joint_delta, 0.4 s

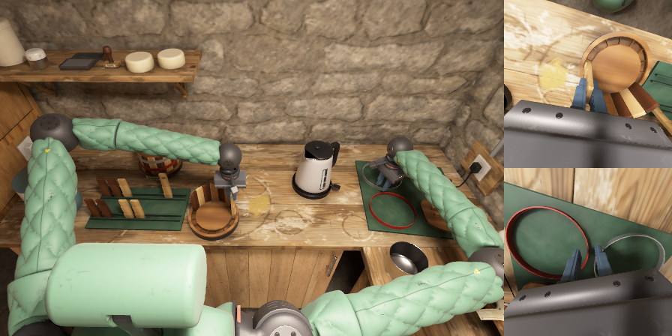R joints 120 82 -123 88 -86 86 -103, 681 -775 982, 0 0 -100, 95 31 0, 26. L joints 113 16 -105 113 107 -74 89, 596 -136 1050, 0 0 -100, 5 100 0, 8. Torso joints 643. Base. Camera -91 -176 1873, 71 -4 -70, -5 -100 0

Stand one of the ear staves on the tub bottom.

L498499499500497502501492 B500500500
